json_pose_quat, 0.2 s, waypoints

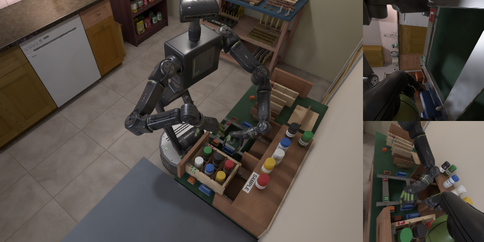R 408 -259 264, 0 1 -100, 48 88 0, 96, tips 15 -12 123, 21 106 124, 4 106 125, -13 107 122, -28 104 102. L 470 -133 60, 11 -70 -70, 98 18 -2, 33, tips 14 -13 124, 14 -78 125, 6 -45 63, -11 -43 56, -22 -42 51. Base. Camera 823 -783 1213, -46 40 -79, 66 75 -1
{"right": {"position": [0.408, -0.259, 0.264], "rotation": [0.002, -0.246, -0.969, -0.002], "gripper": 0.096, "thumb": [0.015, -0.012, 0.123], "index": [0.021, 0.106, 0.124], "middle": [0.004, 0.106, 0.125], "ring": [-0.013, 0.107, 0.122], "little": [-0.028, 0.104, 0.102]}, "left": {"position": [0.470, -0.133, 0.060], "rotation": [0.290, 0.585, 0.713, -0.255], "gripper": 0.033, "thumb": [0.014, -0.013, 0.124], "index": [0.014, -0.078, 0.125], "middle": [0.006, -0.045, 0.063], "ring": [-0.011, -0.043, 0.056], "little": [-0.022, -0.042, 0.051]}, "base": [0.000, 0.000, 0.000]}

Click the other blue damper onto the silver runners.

{"right": {"position": [0.408, -0.258, 0.264]}, "left": {"position": [0.471, -0.132, 0.060], "rotation": [0.290, 0.586, 0.713, -0.254], "gripper": 0.018, "thumb": [0.016, -0.040, 0.119], "index": [0.018, -0.051, 0.119]}}
